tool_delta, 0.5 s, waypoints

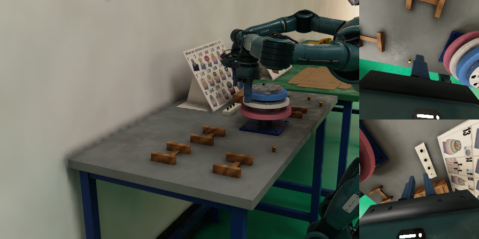R 247 492 1976, 0 100 0, -74 0 67, 22. L 230 448 1572, 0 100 -1, 48 1 87, 0. Base. Camera 620, -1 31 95, 100 3 0

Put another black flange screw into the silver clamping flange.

R482535578499499445500 L501497500500500499501 B500500500
